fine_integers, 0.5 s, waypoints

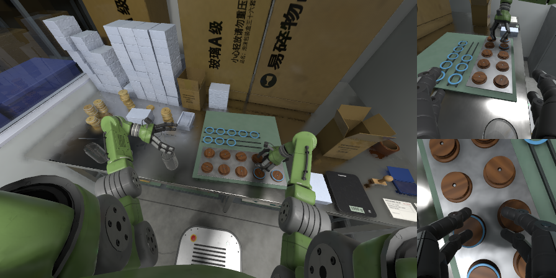R 507 -226 835, 8 42 -90, 96 -29 -5, 41, tips 19 -28 147, 18 29 147, -18 29 147, -18 -30 147. L 504 239 978, 15 -90 -40, -99 -17 -1, 126, tips 19 73 146, 18 -73 147, -18 -73 147, -18 73 147. Base. Camera 107 10 1516, 61 8 -79, 13 -99 0
50742,-22611,83517,-22600,-16592,-4558,4103,1886,-2813,14684,1842,2891,14687,-1842,2910,14692,-1842,-2957,14690,50395,23939,97784,16548,-14040,10829,12610,1860,7300,14649,1842,-7295,14667,-1842,-7278,14683,-1842,7292,14677,0,0,0

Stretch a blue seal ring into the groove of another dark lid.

57719,-16324,83559,-28051,-11667,-3171,1024,1888,-1441,14690,1842,1593,14703,-1842,1586,14706,-1842,-1642,14705,50463,23945,97756,16545,-14032,10830,12610,1858,7329,14697,1842,-7287,14673,-1842,-7270,14689,-1842,7284,14683,3,0,0
